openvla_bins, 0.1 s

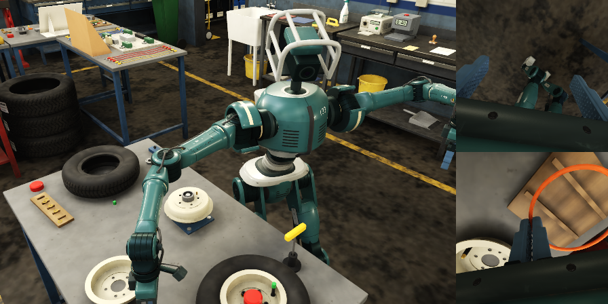R -199 396 948, -2 85 53, 10 52 -85, 4. L 765 21 1266, -1 85 53, -59 42 -68, 110. Base. Camera 922, 1 -85 -53

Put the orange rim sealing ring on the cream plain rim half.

139 113 133 128 107 115 0 128 128 128 128 128 128 255 128 128 128
